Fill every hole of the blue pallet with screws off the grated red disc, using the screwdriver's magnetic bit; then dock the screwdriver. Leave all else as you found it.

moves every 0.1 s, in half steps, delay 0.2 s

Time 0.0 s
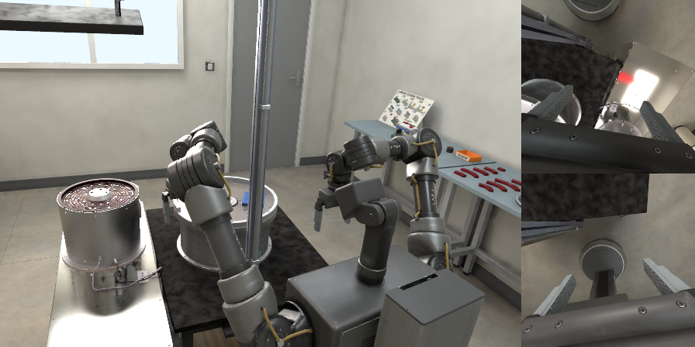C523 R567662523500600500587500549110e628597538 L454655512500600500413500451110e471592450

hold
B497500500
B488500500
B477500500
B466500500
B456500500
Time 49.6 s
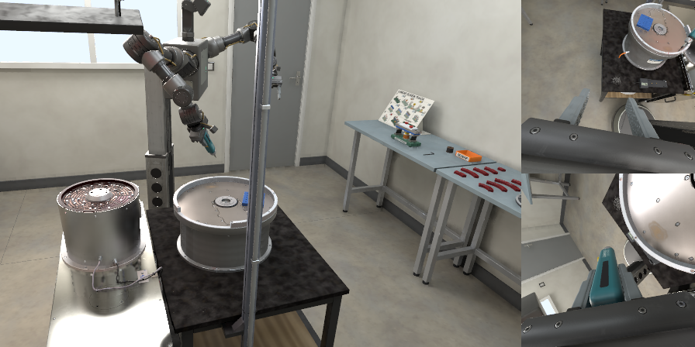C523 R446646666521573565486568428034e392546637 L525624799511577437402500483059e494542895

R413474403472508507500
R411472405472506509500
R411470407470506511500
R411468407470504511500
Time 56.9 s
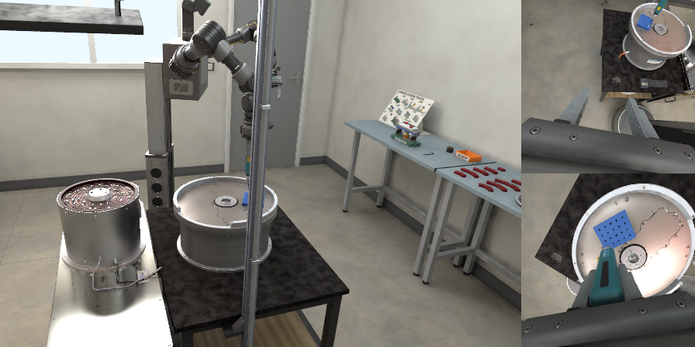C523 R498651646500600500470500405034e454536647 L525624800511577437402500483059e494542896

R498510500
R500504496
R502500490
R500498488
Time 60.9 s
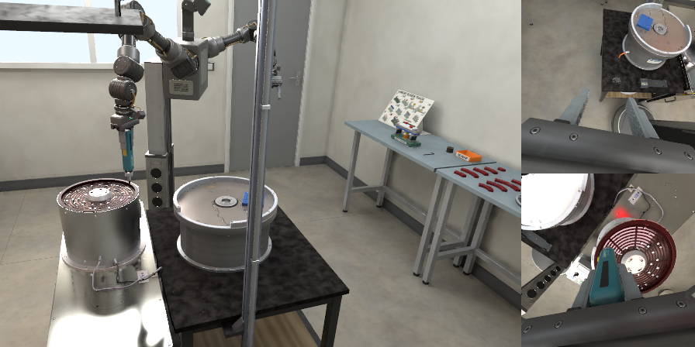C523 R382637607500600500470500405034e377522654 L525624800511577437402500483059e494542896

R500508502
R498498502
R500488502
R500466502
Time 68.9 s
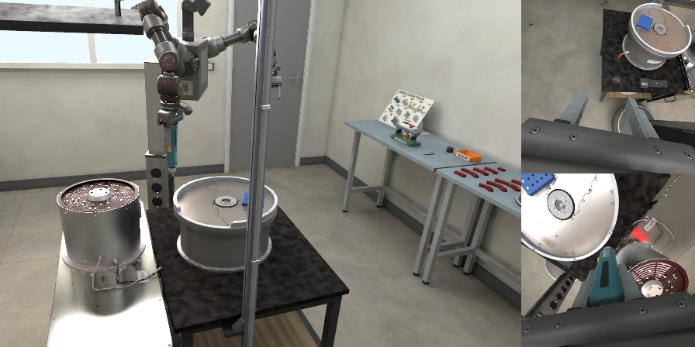C523 R420631609500600501470501405034e396518650 L525624800511577437402500483059e493542896

R403498463
R403496463
R407498465
R427508472
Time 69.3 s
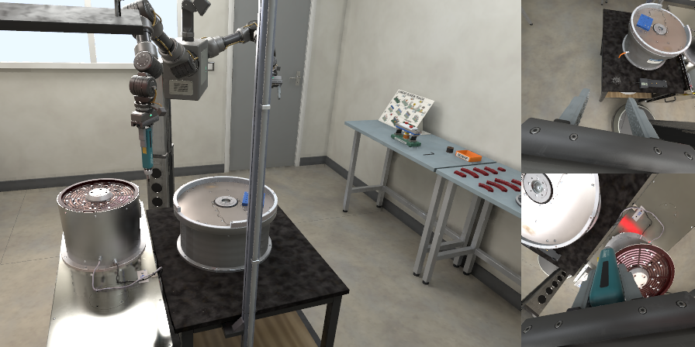C523 R399631601500600501470501405034e388520651 L525624800511577437402500483059e493542896

R447514482
R476510491
R494502498
hold
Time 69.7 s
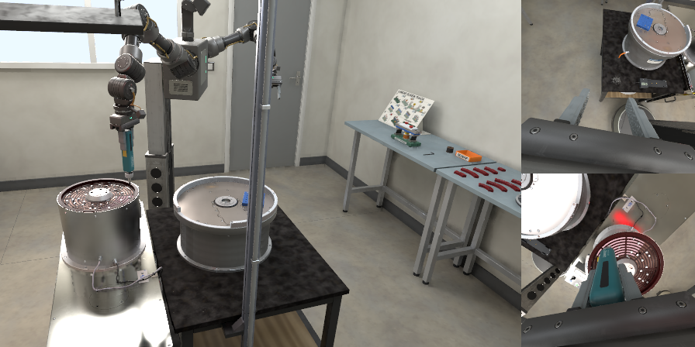C523 R384633595500600501470501405034e383524650 L524623800511577437402500483059e493542896

hold
hold
hold
R498498500
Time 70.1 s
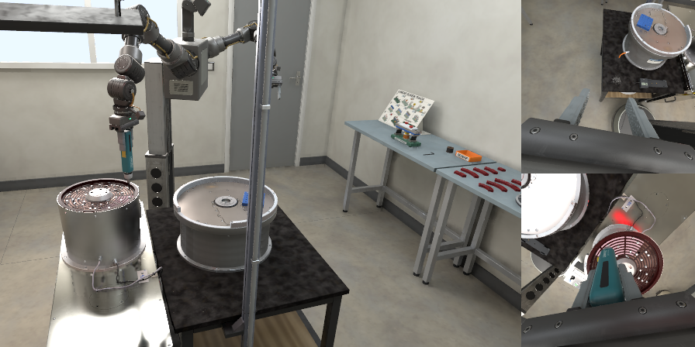C523 R385633595500600500470500405034e383525650 L525624800511577437402500483059e493542896

hold
hold
hold
R500512500
R500528500
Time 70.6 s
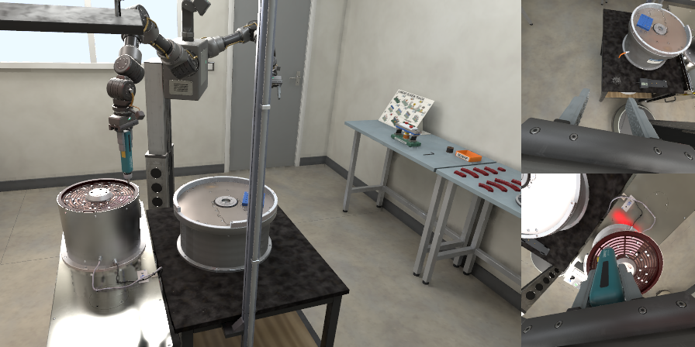C523 R384633595500600500470500405034e383525650 L525624800511577437402500483059e493542896

R500530500
R500526500
R500518500
R500508502
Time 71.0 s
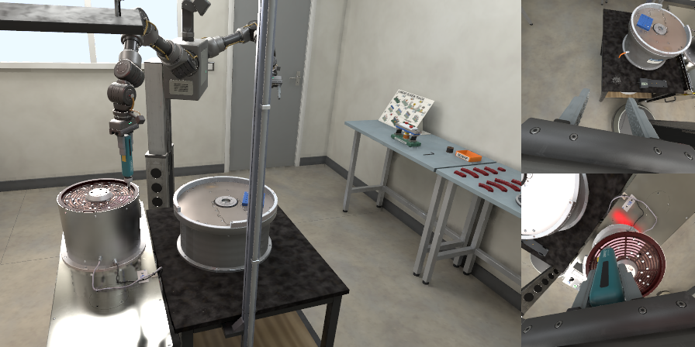C523 R384638595500600500470500405034e382528648 L525624800511577437402500483059e493542896

R500496504
R500488504
R500470502e508478510
R506454502e513466516
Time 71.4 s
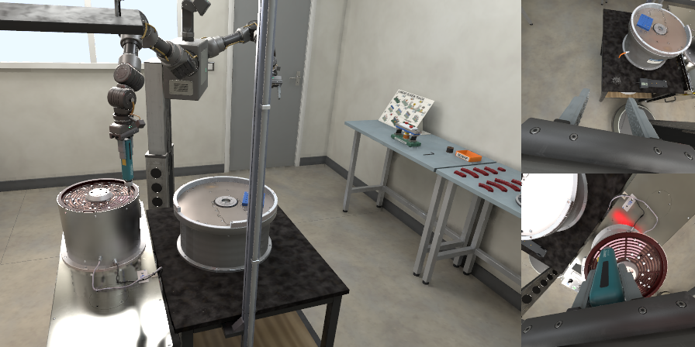C523 R384641595500600500470500405034e382530647 L525624800511577437402500483059e493542896

R532448513
R563454526
R583472533
R595488535
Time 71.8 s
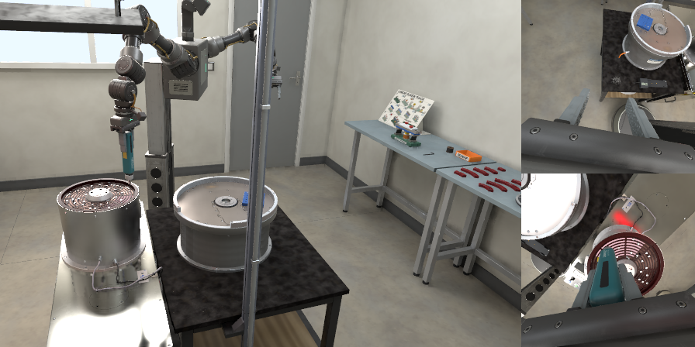C523 R387633596500600500470500405034e384523650 L524623799511577437402500483059e494542896

R599498537
R597500535
R599500537
R597498537
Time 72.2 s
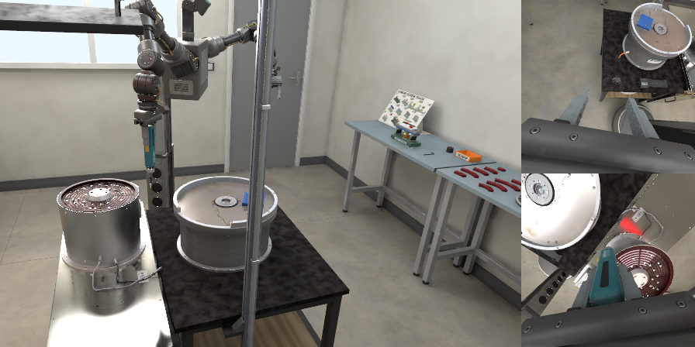C523 R407629603499600500470500405034e390518652 L525624800511577437402500483059e494542896

R597496539e544496493
R599496539e548498492
R597498539e546502490
R597498537
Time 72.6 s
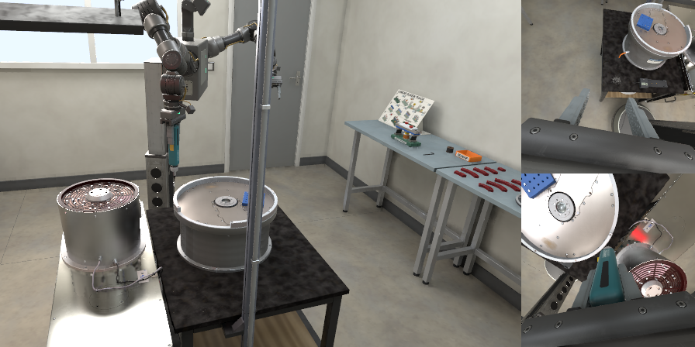C523 R428630611500600500470500405034e398517650 L525624800511577437402500483059e494542896

R597498535
R597500537
R597498537
R597498537e566510496
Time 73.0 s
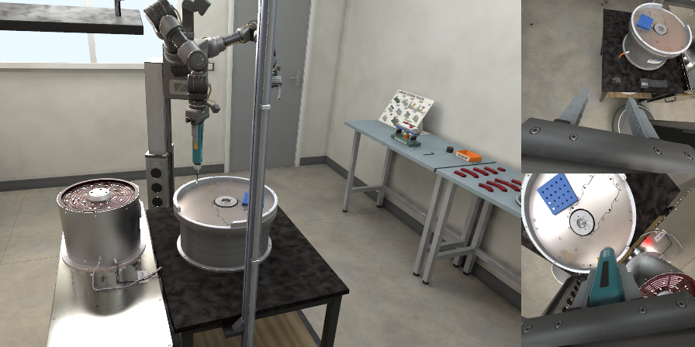C523 R449630619499600500470500405034e409519648 L525624800511577437402500483059e494542896

R597498537
R599502539
R597508537
R595514535e582516509
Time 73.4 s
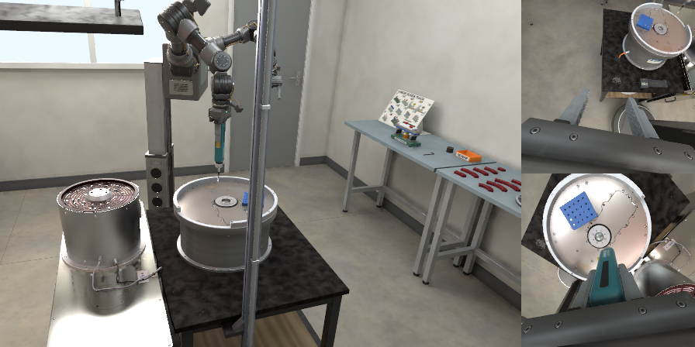C523 R470630627499600500470500405034e424521647 L525624800511577437402500483059e493542896

R593520535
R593526535
R591530535
R585534533
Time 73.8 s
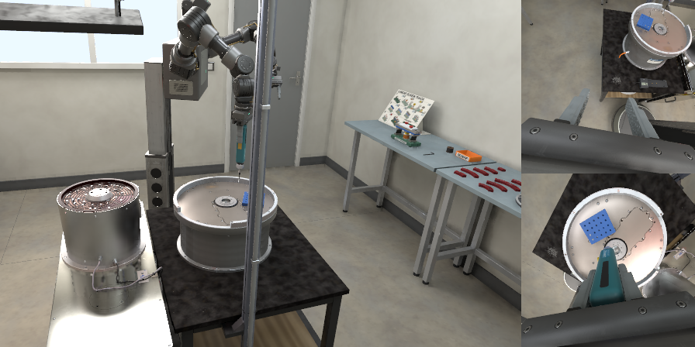C523 R491633635499600500469500405034e442525648 L525624800511577437402500483059e493542896

R565534524
R543532515
R520516507
R502502502
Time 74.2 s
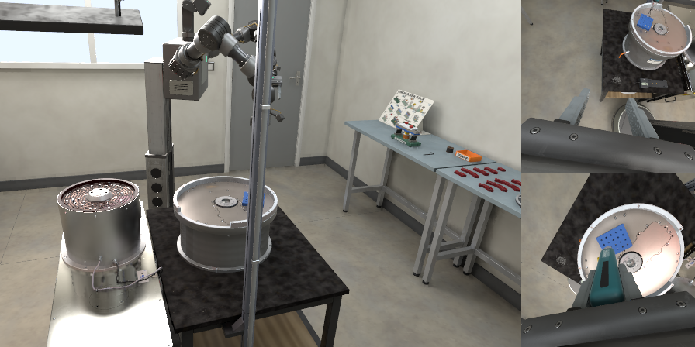C523 R509642642499600500469500405034e459532653 L525624800511577437402500483059e493542896

hold
hold
hold
hold
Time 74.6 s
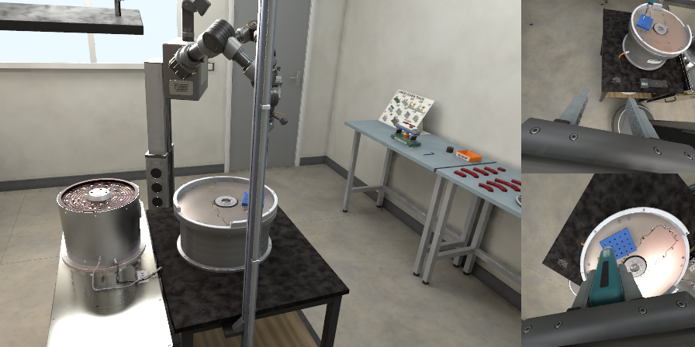C523 R512644643500600500470500405034e462534653 L525624800511577437402500483059e493542896

R490498510498498500500
R481496521
R483496517500500500500
hold
